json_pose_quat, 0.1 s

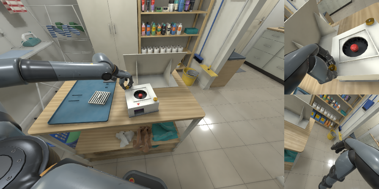R 380 -418 372, 1 0 -100, 100 1 1, 96, tips 17 -13 122, 29 106 123, 6 107 125, -18 107 121. L 558 235 108, 0 0 -100, -82 57 0, 16, tips 17 -31 123, 25 -63 124, 6 -63 124, -14 -43 56. Base. Head 15 45. Camera 128 21 511, 68 18 -71, 25 -97 0
{"right": {"position": [0.380, -0.418, 0.372], "rotation": [0.003, 0.705, 0.709, 0.003], "gripper": 0.096, "thumb": [0.017, -0.013, 0.122], "index": [0.029, 0.106, 0.123], "middle": [0.006, 0.107, 0.125], "ring": [-0.018, 0.107, 0.121]}, "left": {"position": [0.558, 0.235, 0.108], "rotation": [0.001, -0.462, 0.887, 0.001], "gripper": 0.016, "thumb": [0.017, -0.031, 0.123], "index": [0.025, -0.063, 0.124], "middle": [0.006, -0.063, 0.124], "ring": [-0.014, -0.043, 0.056]}, "base": [0.000, 0.000, 0.000], "head": [0.254, 0.790]}

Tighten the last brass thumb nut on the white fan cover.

{"right": {"position": [0.380, -0.418, 0.371], "index": [0.029, 0.106, 0.124]}, "left": {"position": [0.559, 0.235, 0.108], "rotation": [0.001, -0.309, 0.951, 0.001], "gripper": 0.001, "thumb": [0.019, -0.053, 0.115], "index": [0.024, -0.053, 0.121], "middle": [0.006, -0.051, 0.119], "ring": [-0.013, -0.042, 0.056]}}
